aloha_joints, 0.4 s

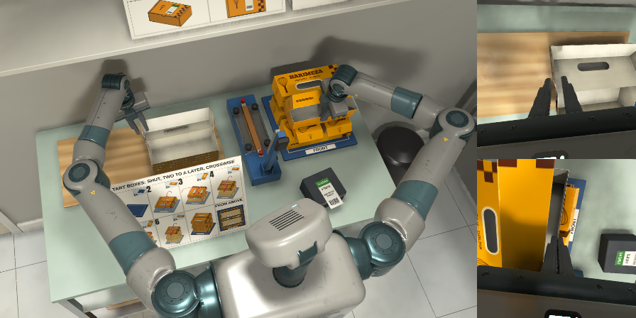R joints 90 56 -97 99 -97 76 133, 644 -374 184, 14 1 -99, -99 -1 -14, 1. L joints 78 28 -80 55 87 -85 32, 774 256 144, -2 -16 -99, 13 -98 16, 22. Torso joints 850. Base. Camera -165 203 1578, 45 -15 -88, -26 -97 3
[1.366, 0.495, -1.388, 0.956, 1.527, -1.478, 0.562, 0.17, 1.564, 0.982, -1.699, 1.729, -1.693, 1.332, 2.329, 0.01, 0.850, 0.000, 0.000, 0.000]

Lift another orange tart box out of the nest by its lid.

[1.363, 0.497, -1.389, 0.962, 1.522, -1.473, 0.567, 0.00, 1.556, 0.993, -1.700, 1.749, -1.706, 1.321, 2.341, 0.11, 0.850, 0.000, 0.000, 0.000]
